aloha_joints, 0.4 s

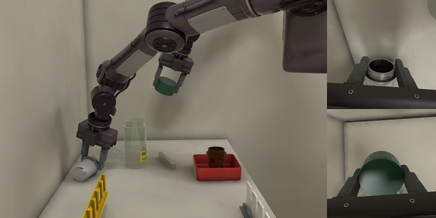R joints 117 40 -131 97 -50 -3 -160, 610 -234 237, 42 -1 -91, -74 -58 -34, 69. L joints 77 -2 -125 28 -45 13 -126, 690 82 37, 28 -6 -96, -95 -16 -27, 48. Torso joints 809. Base. Camera -86 1004 414, 49 -85 -18, -87 -49 -1
[1.342, -0.043, -2.179, 0.493, -0.785, 0.229, -2.196, 0.44, 2.048, 0.700, -2.291, 1.696, -0.881, -0.059, -2.794, 0.63, 0.809, 0.000, 0.000, 0.000]

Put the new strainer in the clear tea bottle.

[1.489, 0.340, -1.961, 1.050, -0.751, 0.023, -2.121, 0.39, 2.052, 0.702, -2.290, 1.699, -0.884, -0.058, -2.793, 0.54, 0.808, 0.000, 0.000, 0.000]
